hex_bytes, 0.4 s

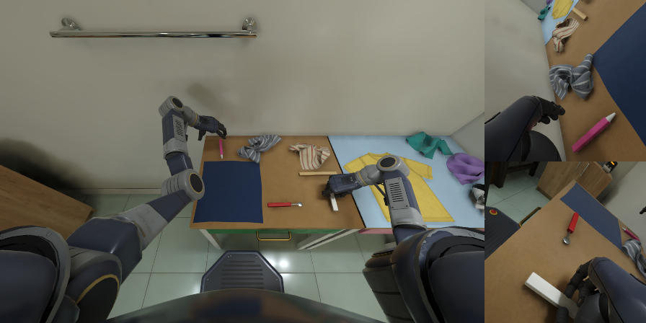R 380 653 280, 0 100 0, -100 0 4, 6, tips 18 32 107, 18 60 109, 6 44 65, -10 42 58, -22 41 53. L -145 565 542, -4 97 25, -99 0 -14, 96, tips 15 12 123, 21 -106 124, 4 -106 125, -13 -107 122, -28 -104 102. Base. Head 0 54. Camera 1448, 0 82 58, 100 0 0

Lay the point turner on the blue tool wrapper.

7FD7FD73B800800800FFF800800800800800800800800800800800800800800800800800800800800800000800800800800800800800800800800800800800800800800800800800800
